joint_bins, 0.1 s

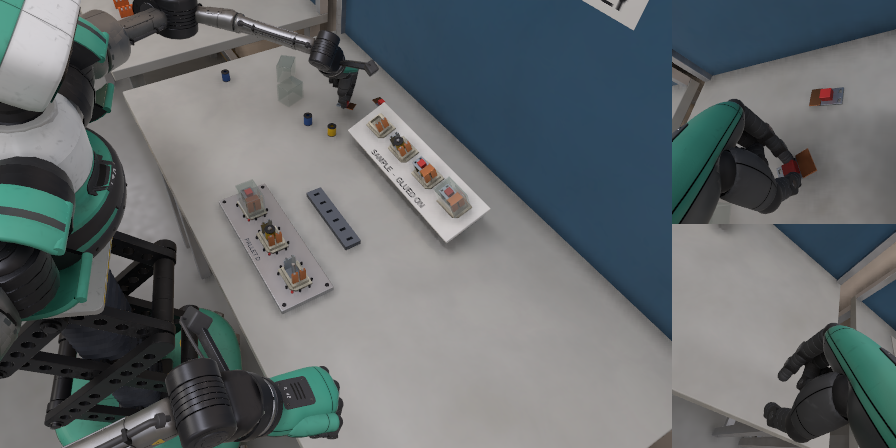R joints 91 112 -74 126 99 -60 -1, 378 -410 182, 0 0 -100, 96 26 0, 14, tips 15 26 124, 15 67 126, 7 44 74, -10 40 66, -21 39 59. L joints 85 56 -86 85 47 -83 91, 593 393 43, 0 0 -100, -54 -84 0, 2, tips 15 -33 124, 16 -57 125, 7 -44 66, -10 -41 58, -21 -40 53. Torso joints 256. Base. Camera 361 -641 846, 13 62 -77, 98 -18 2

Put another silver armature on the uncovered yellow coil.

128 128 128 128 128 128 128 36 128 128 128 128 128 128 128 128 128 128 128 128 128 128 128 128 128 128 128 128 128 128 0 128 128 128 128 128 128 128 128 127 128 128 128 128 128 128 128 128 128 128
